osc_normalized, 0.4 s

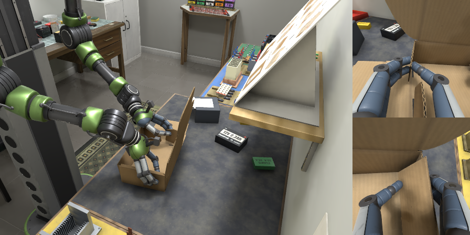R 536 -106 41, 58 -18 -80, 9 -95 29, 32, tips 0 -26 143, 12 25 146, -12 22 145. L 486 113 62, 91 8 -40, 9 -100 1, 0, tips 0 6 145, 12 -7 146, -12 -8 147. Base. Camera 814 -631 691, -30 77 -57, 92 39 3

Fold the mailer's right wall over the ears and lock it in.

[0.012, 0.047, 0.058, 0.268, 0.030, 0.049, 0.12, 0.000, -0.140, 0.028, 0.000, 0.115, 0.021, 0.000, 0.119, 0.017, -0.024, -0.020, 0.005, 0.010, 0.005, 0.040, 1.00, 0.000, 0.153, 0.087, 0.000, -0.116, 0.051, 0.000, -0.124, 0.056, 0.000, -0.001, -0.001]
